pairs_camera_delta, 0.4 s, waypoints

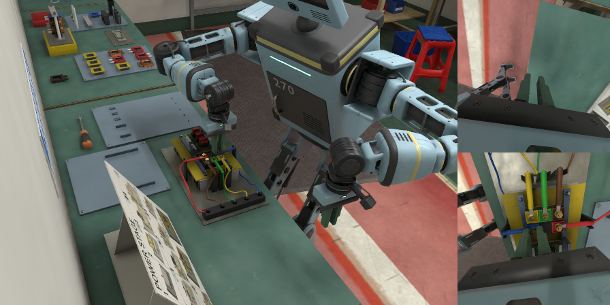R -37 -14 1353, -4 80 60, -85 29 -45, 14. L 258 176 1045, -4 79 61, -91 22 -35, 15. Base. Camera 911, 3 -79 -61

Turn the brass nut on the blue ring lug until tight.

R: position x=+0 y=-1 z=+0 rotation rx=+2.3 ry=-44.5 rz=-33.2 | L: position x=+0 y=+0 z=+0 rotation rx=+0.5 ry=-0.1 rz=+0.0 | base forward=+0 left=+0 turn_left=+0.0
